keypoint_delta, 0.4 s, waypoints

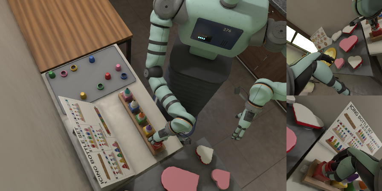R 136 1028 263, 0 100 -1, -97 0 -26, 29, tips 13 18 104, 17 60 105, 3 60 105. L 460 892 298, 0 100 0, 31 0 95, 81, tips 13 10 103, 18 -89 104, 3 -90 105. Base. Camera 1137, 6 90 44, 100 -7 0

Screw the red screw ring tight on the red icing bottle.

R500502500504501503495501501t500499500i500503500m500502500 L500500500 B500500500
